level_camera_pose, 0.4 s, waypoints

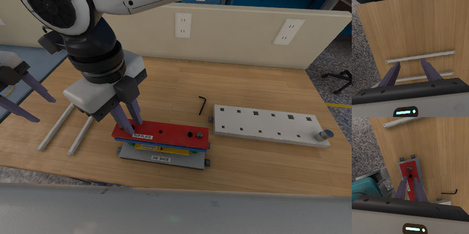R -111 302 179, 0 100 0, 50 0 87, 23. L -449 361 276, 0 100 0, 14 0 99, 73. Camera 449, 0 83 56, 100 0 0
R472576295500600500550500587023 L388590319500600500514500599073

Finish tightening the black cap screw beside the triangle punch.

R486570293500600500510500600026
